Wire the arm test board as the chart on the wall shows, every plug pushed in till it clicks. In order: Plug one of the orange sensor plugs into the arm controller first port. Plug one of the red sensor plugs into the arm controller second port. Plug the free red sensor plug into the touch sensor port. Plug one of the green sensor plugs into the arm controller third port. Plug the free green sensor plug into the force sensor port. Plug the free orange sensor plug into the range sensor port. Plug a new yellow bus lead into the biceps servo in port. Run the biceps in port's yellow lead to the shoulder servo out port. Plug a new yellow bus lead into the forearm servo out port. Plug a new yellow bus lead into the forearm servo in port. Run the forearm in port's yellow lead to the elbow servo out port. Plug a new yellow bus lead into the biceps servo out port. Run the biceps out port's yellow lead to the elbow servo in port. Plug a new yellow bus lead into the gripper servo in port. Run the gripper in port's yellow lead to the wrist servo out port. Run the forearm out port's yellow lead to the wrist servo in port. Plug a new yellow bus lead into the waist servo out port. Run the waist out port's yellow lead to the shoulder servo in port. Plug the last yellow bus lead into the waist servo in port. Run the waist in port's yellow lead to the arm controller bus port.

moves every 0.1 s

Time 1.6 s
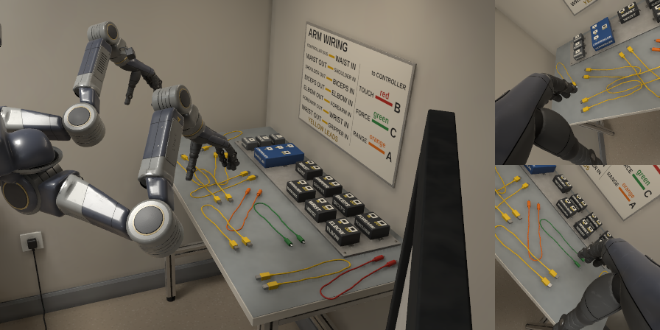C526 R481646546500600500574500567096t515488623i521606624m504606625r487607622l472604602e461637463 L422633644500600500426500433096t515512623i521394624m504394625r487393622l472396602e397627569

R498499500 L498499500
R498497500 L498497500
R499491500e500492501 L498492500e500492501
R499483500e500484500 L499484500e500484500
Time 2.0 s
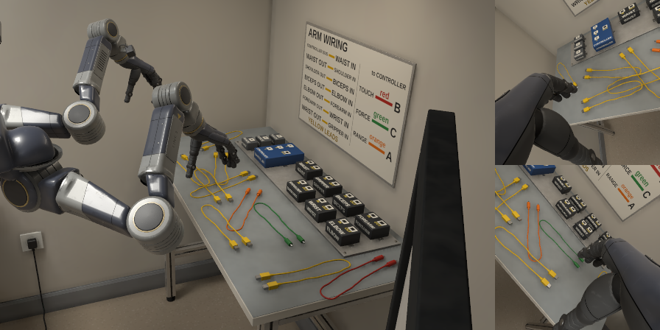C526 R481643546500600500574500567096t515488623i521606624m504606625r487607622l472604602e462635463 L422630644500600500426500433096t515512623i521394624m504394625r487393622l472396602e397626569

R498478500e500479501 L498478500e500479501
R498473500e501476502 L498474500e500476502
R498472500e501475502 L498473500e500475502
R498476500e500477501 L498476500e500477501
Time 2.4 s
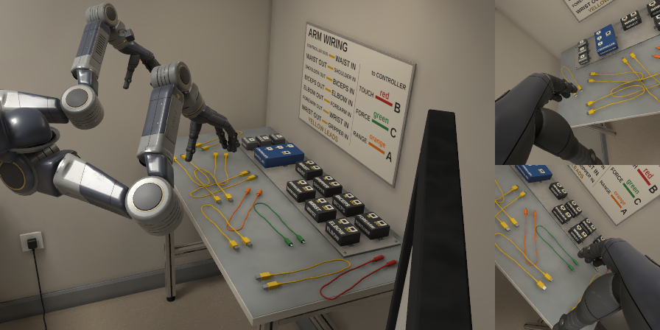C526 R481632546500600500574500567096t515488623i521606624m504606625r487607622l472604602e462625463 L422619644500600500426500433096t515512623i521394624m504394625r487393622l472396602e397615569

R499477500e500478501 L499477500e500478501
R499477500e500478501 L499477500e500478501
R498477500e500478501 L498478500e500478501
R498480500e500480500 L498480500e500480500
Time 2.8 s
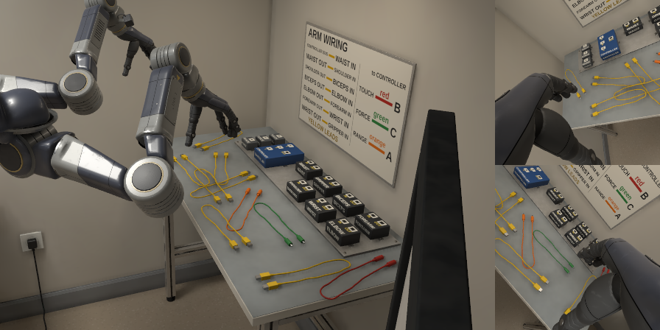C526 R481622546500600500574500567096t515488623i521606624m504606625r487607622l472604602e462615463 L422609644500600500426500433096t515512623i521394624m504394625r487393622l472396602e397605569

R498485500e499484499 L498485500e500484499
hold
hold
R499499500
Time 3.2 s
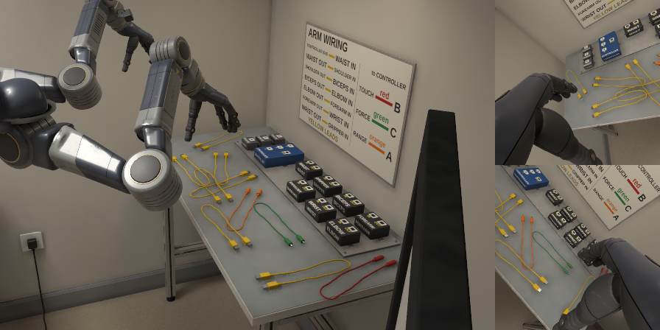C526 R481620546500600500574500567096t515488623i521606624m504606625r487607622l472604602e461611463 L422607644500600500426500433096t515512623i521394624m504394625r487393622l472396602e397601569

hold
hold
hold
B503501500
B508502500
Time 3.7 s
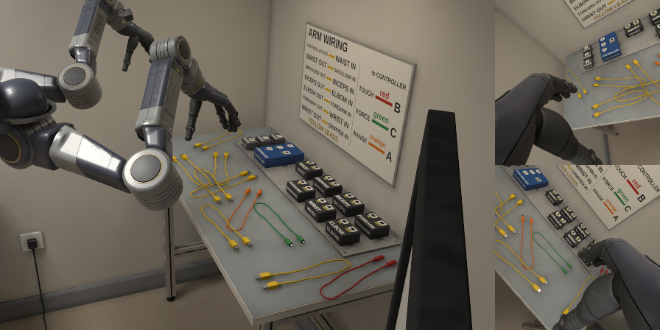C526 R481619546500600500574500567096t515488623i521606624m504606625r487607622l472604602e462611463 L422606644500600500426500433096t515512623i521394624m504394625r487393622l472396602e397601569

B515503500
B522505500
B529507501
B535508501
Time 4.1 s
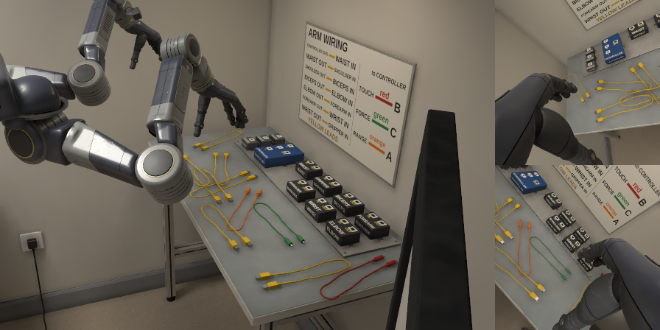C526 R486619554500600500574500567096t515488623i521606624m504606625r487607622l472604602e467610471 L428606652500600500426500433096t515512623i521394624m504394625r487393622l472396602e403601577

B540509500
B544510500
B548511501
B551511501
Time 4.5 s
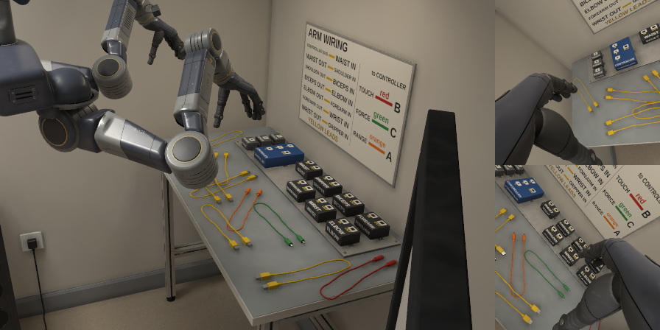C526 R498619571500600500574500567096t515488623i521606624m504606625r487607622l472604602e479610488 L439606668500600500426500433096t515512623i521394624m504394625r487393622l472396602e414601593

B553512501
B554512501
L498499500 B555512500
B555512500
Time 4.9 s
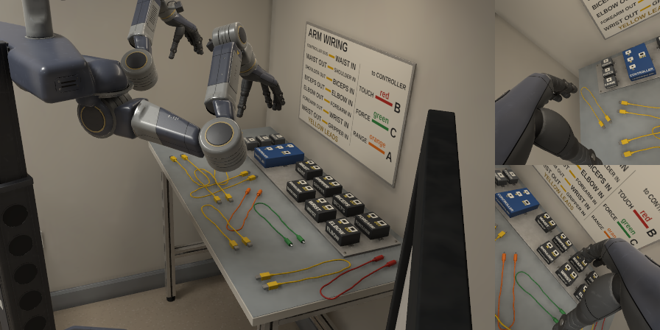C526 R512619592500600500574500568096t515488623i521606624m504606625r487607622l472604602e493610508 L453606689500600500426500433096t515512623i521394624m504394625r487393622l472396602e428601613

B554512501
B551512501
B548511501
B544510501
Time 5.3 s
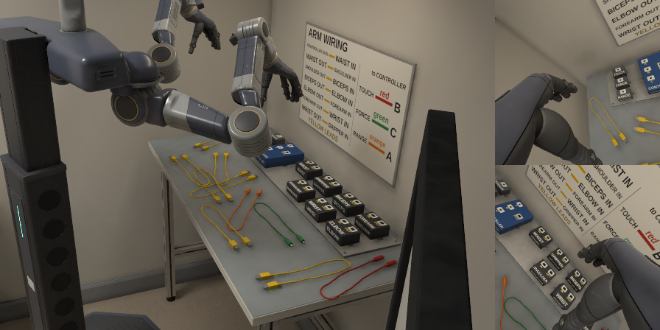C526 R525619611500600500574500568096t515488623i521606624m504606625r487607622l472604602e506611527 L466607709500600500426500432096t515512623i521394624m504394625r487393622l472396602e441601633

B540509500
B534508500
B528507500
B522505500
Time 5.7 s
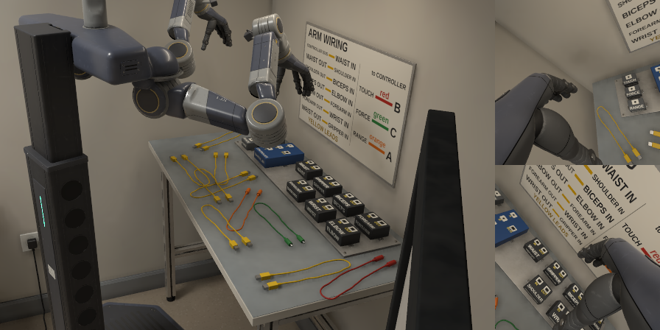C526 R535619625500600500574500568096t515488623i521606624m504606625r487607622l472604602e515611540 L475607722500600500426500432096t515512623i521394624m504394625r487393622l472396602e450601646

B516504500
B509502501
hold
hold
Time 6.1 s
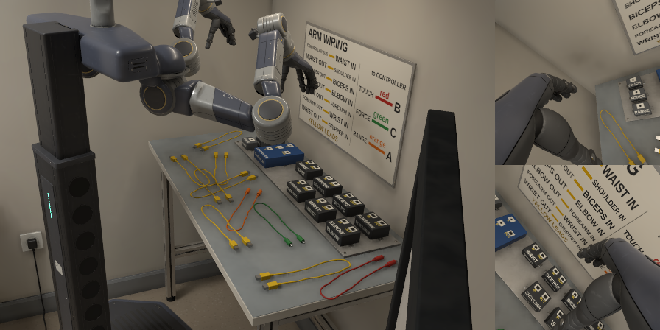C526 R537619629500600500573500568096t515488623i521606624m504606625r487607622l472604602e518611545 L478606726500600500426500432096t515512623i521394624m504394625r487393622l472396602e453601650

hold
hold
hold
hold
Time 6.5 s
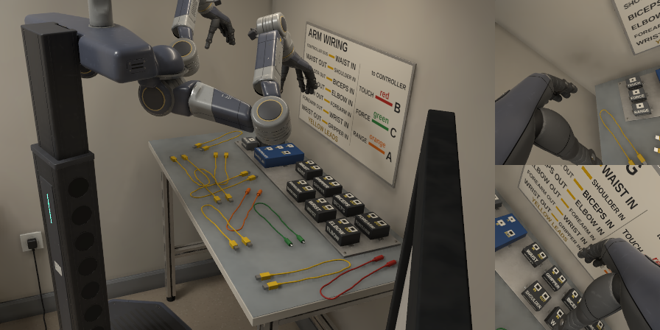C526 R537619628500600500573500568096t515488623i521606624m504606625r487607622l472604602e518610545 L477606725500600500426500432096t515512623i521394624m504394625r487393622l472396602e453601650

hold
hold
hold
R498499500i499500500m500496500
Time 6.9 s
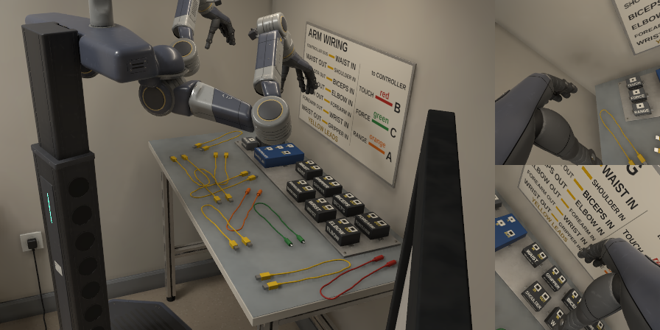C526 R537619628500600500573500568096t515488623i521606624m504606625r487607622l472604602e518610545 L477606725500600500426500432096t515512623i521394624m504394625r487393622l472396602e453601650

Ri497500500m500476497r500484501l500495502
Ri496500500m501449480r500456492l502471507
Ri495500500m502445456r502438465l506442491
Rm502465456r503452448l507441463
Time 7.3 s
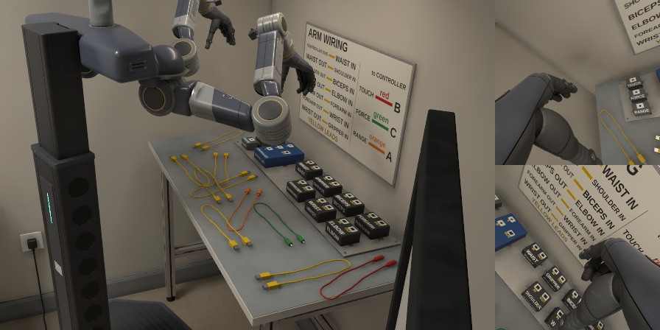C526 R537619629500600500573500568078t515488623i517605624m505556605r488561612l474573608e518610545 L477606726500600500426500432096t515512623i521394624m504394625r487393622l472396602e453601650

Rm501488473r502478457l505467455
Rm501497492l501493466
Rm500499495r500500495l500500489
Rr500500498l500500496
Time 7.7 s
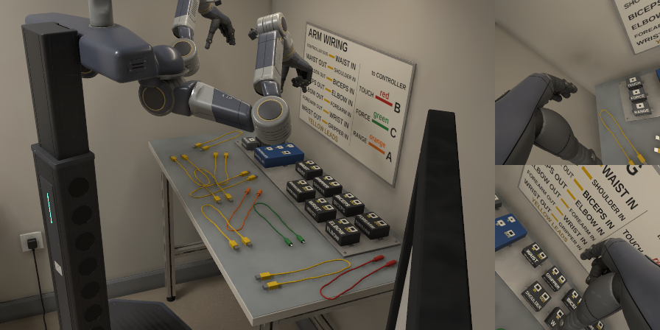C526 R537619628500600500573500568072t515488623i515605624m506543577r490539569l478539562e518610545 L477606725500600500426500432096t515512623i521394624m504394625r487393622l472396602e453601650

Rr500500498l500500498
R498500500500501500500t500505502i500490502r500501497
R496505500502507502500t500512501i500483498
R494512499504513503500t500511501i500484497
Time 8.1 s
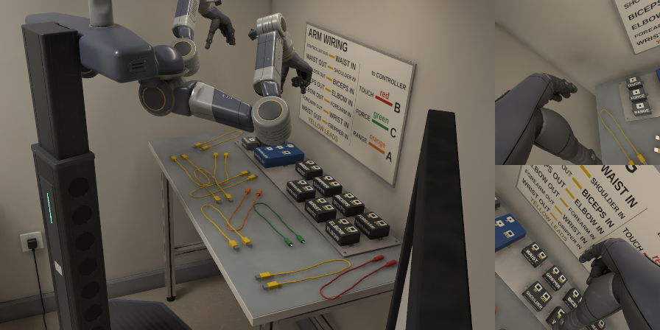C526 R536620629498600501576500564062t515493624i515595625m506544574r490540567l478539560e518611545 L477606725500600500426500432096t515512623i521394624m504394625r487393622l472396602e453601650

R491522499506517504500t500511499i500488489
R488533499507519504500t500510494i501488484
R486543499508521504500t500512487i501489487e491531493
R484550499509523504500t501512484i501495493e487536493
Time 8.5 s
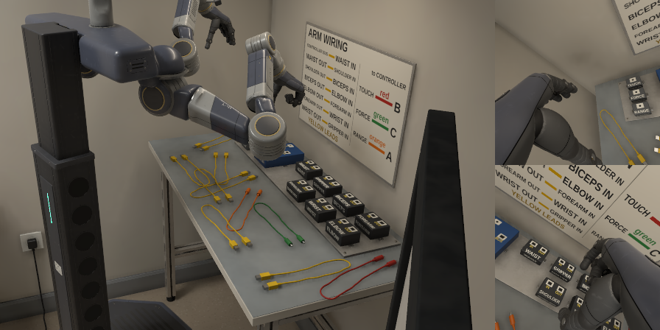C526 R532635629494599513592500540037t516509619i516577609m506544574r490540566l478539560e515622542 L477606725500600500426500432096t515512623i521394624m504394625r487393622l472396602e453601650

R482554499509523503500t501511488i501497499e484540495
R481555499509521502500t499502500i500496499e479544496
R481556499509521501500t499506502i501489497m500500498r500500497l501501498e475545497
R482557499508521500500t500502498i500499500m501500500r500499500l501500500e471542497
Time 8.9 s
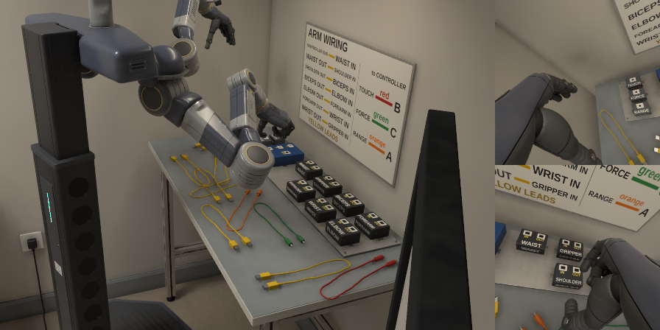C526 R525659629498596529600500507026t516517611i517571606m506544574r490540566l478539559e506641540 L477606725500600500426500432096t515512623i521394624m504394625r487393622l472396602e453601650

R483557500508519500500t501501495m500500501r500500501e467539497
R484556500508517499500m500500501r500500501e467534497
R485553499506516499500t500501499e471527498
R487548500505513499500e476519499
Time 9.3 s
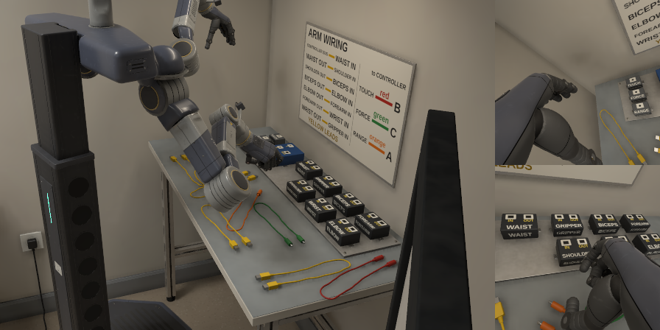C526 R518684629507592539598500480025t516519606i517573607m506544574r490540566l479539560e491656538 L477606725500600500426500432096t515512623i521394624m504394625r487393622l472396602e453601650

R489542500504509499500e483512499
R492537499502506499500
R495531499
R496524500
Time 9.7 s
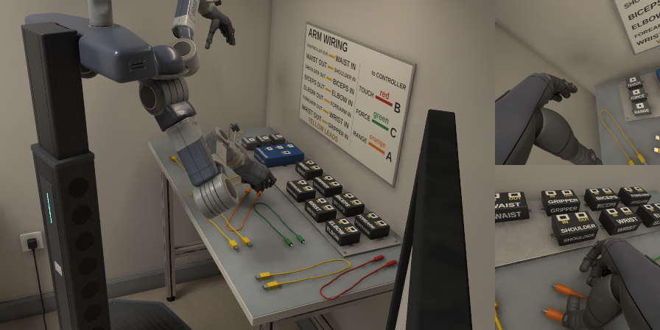C526 R515701629513590542596500471023t516521607i517573607m506544574r490540566l479539560e486660538 L477606725500600500426500432096t515512623i521394624m504394625r487393622l472396602e453601650

R497512500500500500500
hold
R499499499
hold
hold
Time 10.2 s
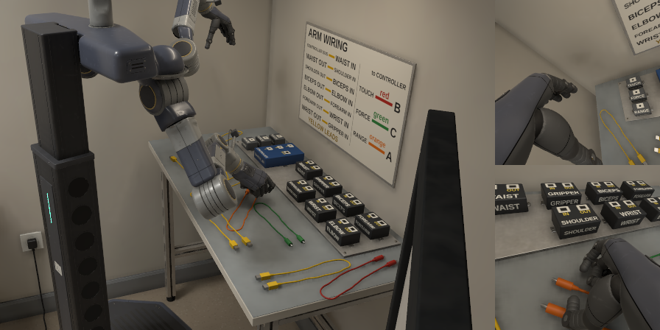C526 R515704629513590542596500471023t516521607i517573607m506544574r490540566l479539560e485660538 L477606725500600500426500432096t515512623i521394624m504394625r487393622l472396602e453601650

hold
hold
R498499500
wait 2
R499498500i500501500
R500495500500500499500t499492504i498509505
R501493501t499488512i498516517
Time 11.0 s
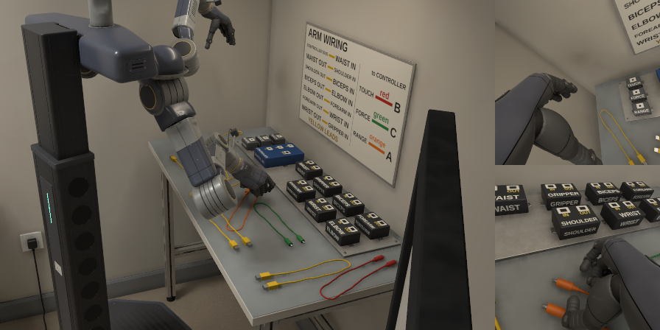C526 R515703629513590542596500471025t516519608i516575609m506544574r490540566l479539560e485660538 L477606725500600500426500432096t515512623i521394624m504394625r487393622l472396602e453601650

R503492501499500498500t499486515
R505491501499501497500
R506491502499501497500
R506492502499500496500
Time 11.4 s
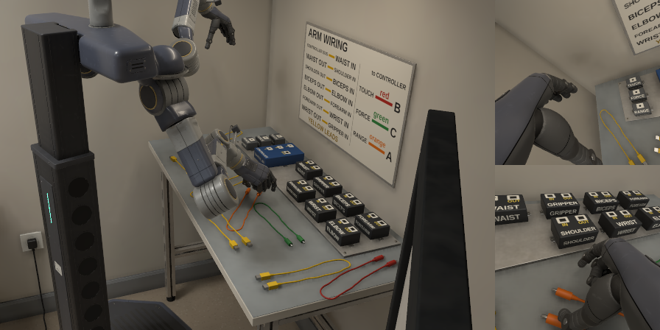C526 R518700630516590540595496470046t515505622i515589624m506544574r490540566l479539560e486661539 L477606725500600500426500432096t515512623i521394624m504394625r487393622l472396602e453601650

R507494502499500496500t500499501
R507496502499501496500
R505500501
R502504501500500498500
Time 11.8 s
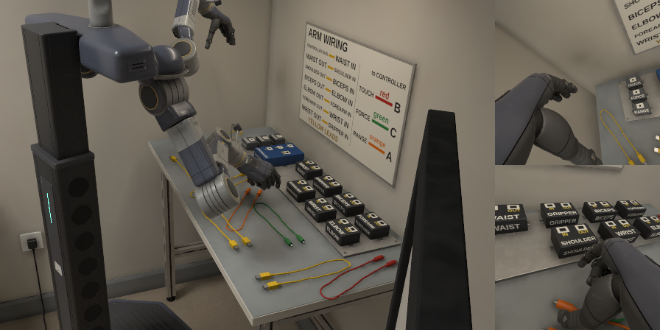C526 R521699631521590539595491469047t515505623i515589624m506544574r490540566l479539560e487661541 L477606725500600500426500432096t515512623i521394624m504394625r487393622l472396602e453601650

R501510500
R499515500
R499513500
R500509500
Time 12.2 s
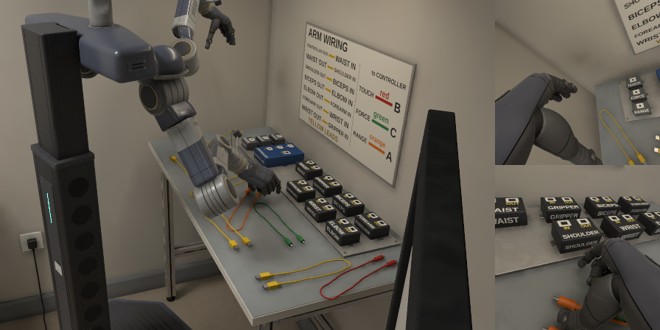C526 R522704631522589539595490470047t515504624i515589624m506544574r490540566l479539560e486662541 L477606725500600500426500432096t515512623i521394624m504394625r487393622l472396602e453601650

R504504498
R509500496e505495498
R512499495t499500500
R513499496
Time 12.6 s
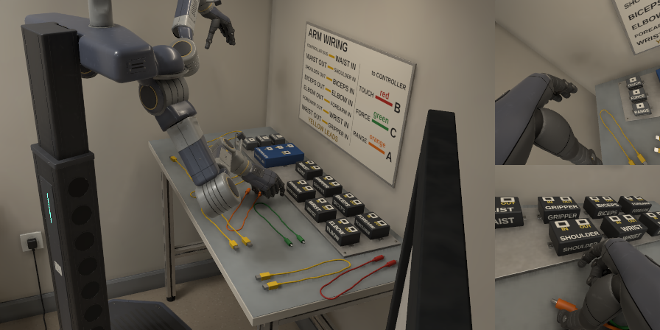C526 R525705630522589539595490470047t515504623i515589624m506544574r490540566l479539560e487660539 L477606725500600500426500432096t515512623i521394624m504394625r487393622l472396602e453601650

R509499497t498500500
R505498498
R502492499
R499486500t501500500
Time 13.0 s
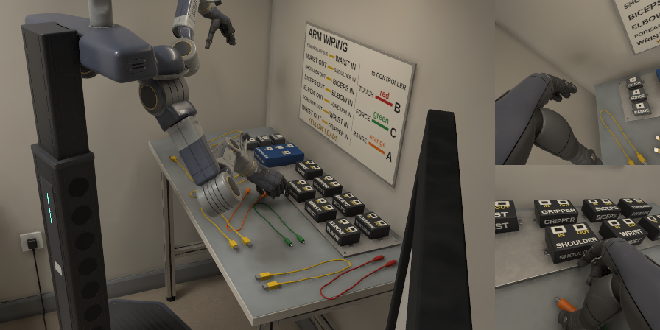C526 R529704629522589539595490469048t513504623i515589624m506544574r490540566l479539560e488659538 L477606725500600500426500432096t515512623i521394624m504394625r487393622l472396602e453601650

R494485501
R491487502
R492492502
hold
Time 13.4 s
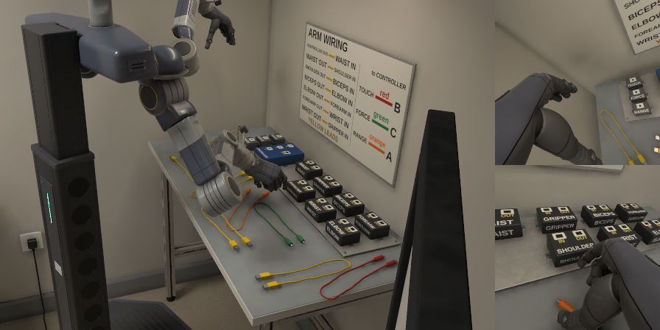C526 R526699629522589539595490469048t515504624i515589624m506544574r490540566l479539560e488659539 L477606725500600500426500432096t515512623i521394624m504394625r487393622l472396602e453601650

hold
hold
R494501499501505503500t501504495i501492488
R488503498502510507500t501510488i501488483
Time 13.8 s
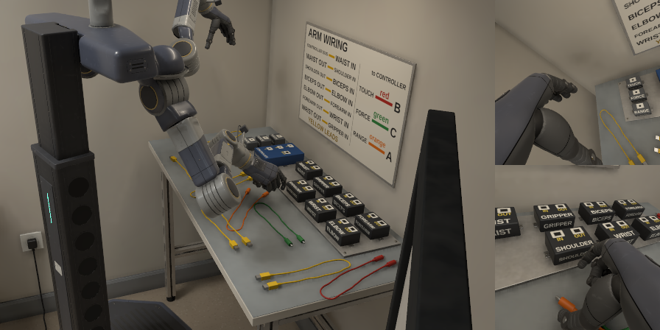C526 R525700629521590539593494464042t515507621i515583619m506544574r490540566l479539560e487660540 L478606725500600500426500432096t515512623i521394624m504394625r487393622l472396602e453601650

R485505498504512509500t501511484i501490485
R485508498504513510500t501511487e487513511
R486509498504513509500t500505494i500497499
R488509498504511507500t500503498i500497500
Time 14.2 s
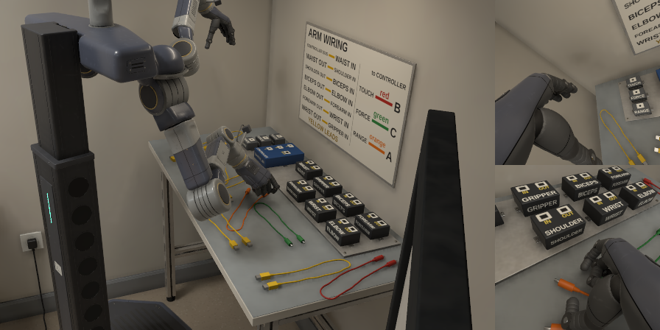C526 R519703628516589542585509447026t516518607i516575608m506544574r490540566l479539560e481666544 L477606725500600500426500432096t515512623i521394624m504394625r487393622l472396602e453601650

R493505498503507504500t500502499i500498499
Rt501507498i501494498m500500498r500500498l500500498
Rt500501500i500498500m500500499r500500499l500500499
Rt500504499i501494499m500500498r500500498l500500498
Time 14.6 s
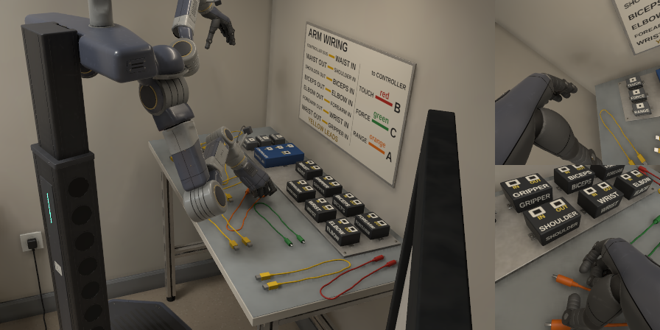C526 R518704628516589543582512444020t517522606i517571607m506544573r490540565l479539559e479668545 L477606725500600500426500432096t515512623i521394624m504394625r487393622l472396602e453601650

R500501501t500500501i500498501m500500501r500500501l500500501
R503506504t501503501i501496501
R506512506t501503501i500496501
R505514505500501500500t500504500i500495500m500500501
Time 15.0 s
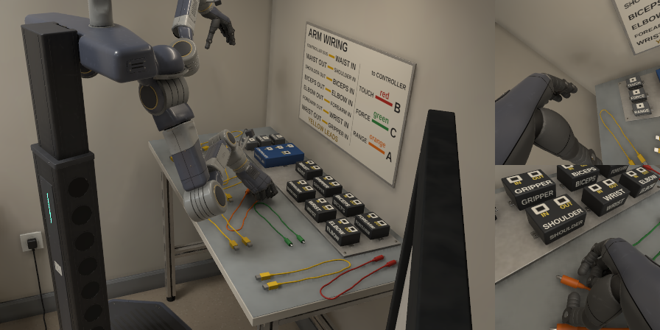C526 R520708630516589542582512444015t517525607i517566608m506544574r490540566l478539559e479668546 L477606725500600500426500432096t515512623i521394624m504394625r487393622l472396602e453601650

R502512503t500504500i500495500
R500509502t500503500i500495500
R499506500t501503500i501495500
R498504500t500503500i500496501
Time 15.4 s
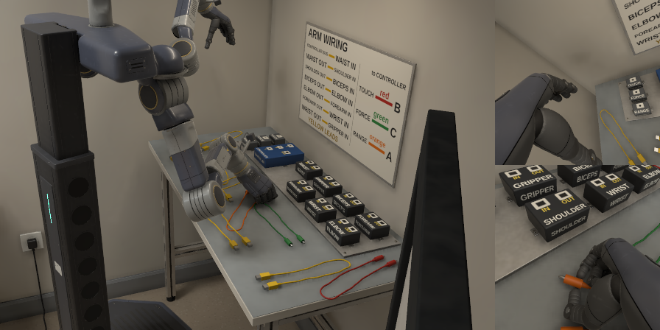C526 R521711630517589542582512443007t518530607i518560607m506543574r490540566l478539559e478669547 L477606725500600500426500432096t515512623i521394624m504394625r487393622l472396602e453601650

Rt500503500i500496501
R499504501500500501500t500504500i500496501
Rt500504500i500496501
R498503501t500503498i500498499
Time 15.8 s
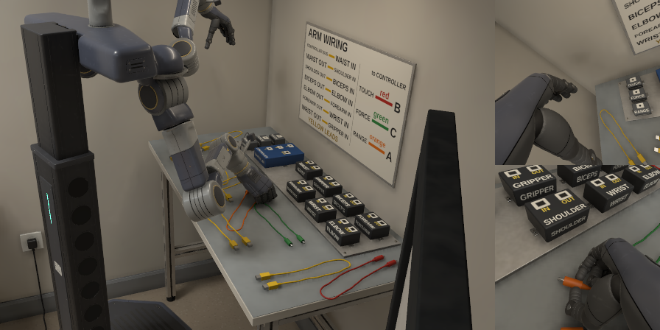C526 R521711630517589542582511443002t517533607i519556607m506543574r490540565l478539559e478669548 L477606725500600500426500432096t515512623i521394624m504394625r487393622l472396602e453601650

Rt501511494i502491495m500500497r500501498l501501498
Rt502518490i503485491r500500497
Rt503519489i504483489m500500497r500500497l501500497
Rm500500497r500500497l500500498
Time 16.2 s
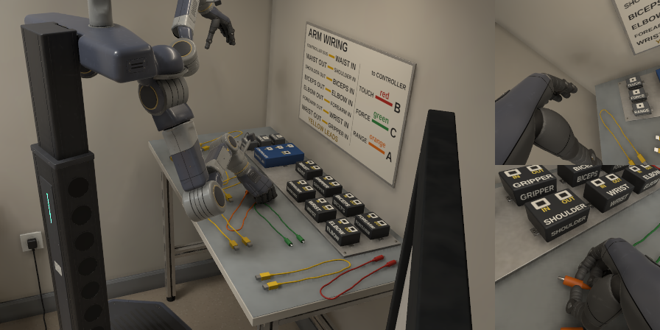C526 R521711630516589542582511443000t518534606i519556607m506543571r490540563l479540557e478669548 L477606725500600500426500432096t515512623i521394624m504394625r487393622l472396602e453601650

Rm500500497r500500497l500500498
Ri504483489m500500497r500500497l500500498
Rt502519489m500500497l501501498
Rm500500497r500501497l501501498
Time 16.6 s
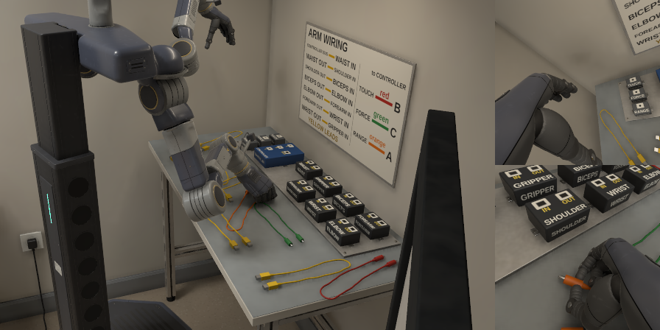C526 R521711630517589542582511443000t518535606i519556607m506544567r490540560l479540554e478669548 L477606725500600500426500432096t515512623i521394624m504394625r487393622l472396602e453601650

hold
R498496501i504482489m500500497r500501498l500500498
R498487502
R500475505499498501500t502517490i504483489m500501498r500501498l500500498e507499507
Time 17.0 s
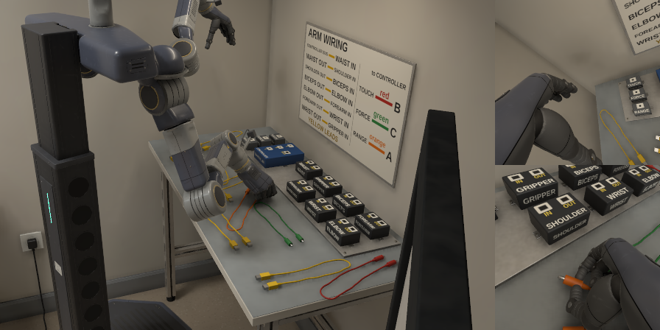C526 R521707631515590542582512444000t518535606i519556608m506544564r490541558l479541552e478670548 L478606726500600500426500432096t515512623i521394624m504394625r487393622l472396602e453601650

R500468508497494502500t502513493i503487492m500501498l500501498e514498512
R502464514493487503500t501509496i502491495e525494519 L498500500
R504464520489481504500m500501499r499501499e538486526
R505466527486476503500e546476531
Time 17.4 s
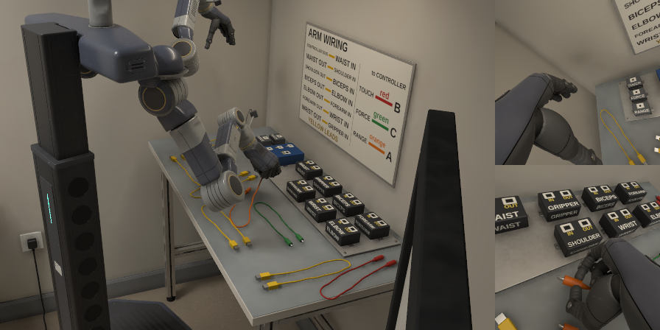C526 R522692638502595532592511462001t518534606i519556608m506545562r490542556l478542551e489666556 L477606725500600500426500432096t515512623i521394624m504394625r487393622l472396602e453601650

R505469532485474503500t501511494i502489494r499501499e547470535
R505473534484473502500t501513493i502488492r500501500e542466538
R505477535484473500500e535465538
R505480536484473498500e528465538
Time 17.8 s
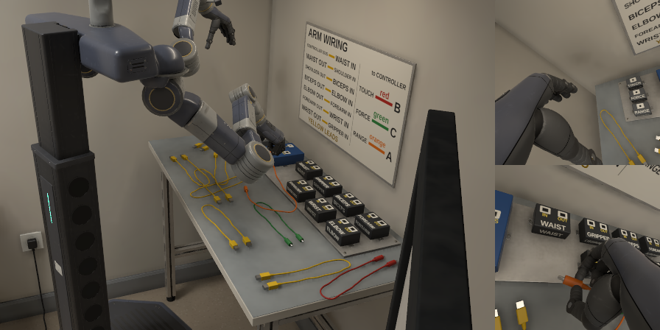C526 R525681652492600505600508500001t517534606i519556608m506545562r490543556l478542550e508652572 L478606726500600500426500432096t515512623i521394624m504394625r487393622l472396602e453601650

R505483536484473496500i502488493e522466537
R505486536485473494500t502510495i502490495
R505489536485473493500t502512494i502489493
R505492537485473492500t502514492i502487491
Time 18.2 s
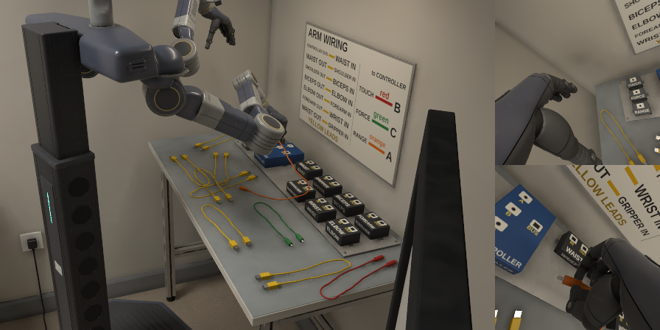C526 R528676668504598479592505539001t518534606i521556608m506545562r490543556l478542550e515638589 L477606726500600500426500432096t515512623i521394624m504394625r487393622l472396602e453601650

R505494537486473490500t502516491i502485490
R506496536488473488500t503518490i502484489e499478528
R507498535489473487500t503519489i504482488
R508501535490473486500
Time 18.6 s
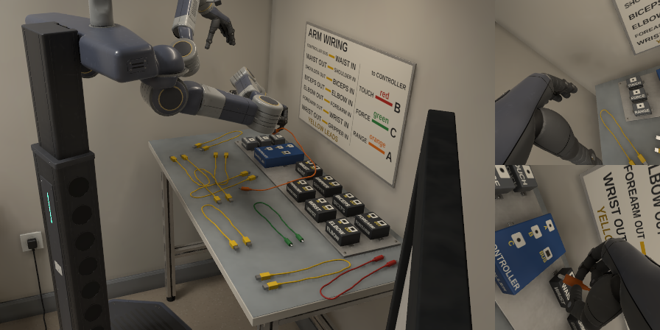C526 R533674684531589467569502572001t518535606i519556608m506545562r490543556l478542550e515628602 L477606726500600500426500432096t515512623i521394624m504394625r487393622l472396602e453601650

R509504535492473485500
R510507534493473485500
R512510533495474484500e495497511
R514513530497476484500e496500507
